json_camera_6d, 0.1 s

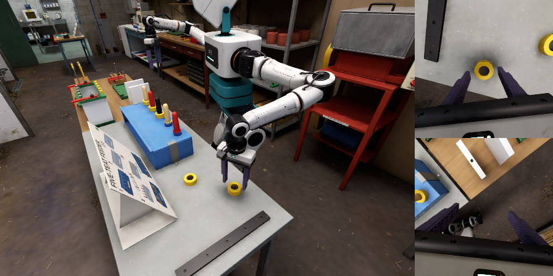R -351 -508 1394, 4 82 57, 21 -57 80, 128. L 107 173 792, 5 82 57, -86 -26 44, 71. Base. Camera 643, -4 -82 -57
{"right": {"position": [-0.351, -0.508, 1.394], "rotation": [-0.977, -0.089, 0.196, 0.211, -0.568, 0.796], "gripper": 0.128}, "left": {"position": [0.107, 0.173, 0.792], "rotation": [-0.511, 0.512, -0.691, -0.858, -0.258, 0.444], "gripper": 0.071}, "base": [0.000, 0.000, 0.000]}

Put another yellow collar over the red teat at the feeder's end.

{"right": {"position": [-0.352, -0.508, 1.394], "rotation": [-0.977, -0.089, 0.196, 0.211, -0.568, 0.796], "gripper": 0.128}, "left": {"position": [0.107, 0.176, 0.794], "rotation": [-0.512, 0.511, -0.691, -0.858, -0.259, 0.444], "gripper": 0.071}, "base": [0.000, 0.000, 0.000]}
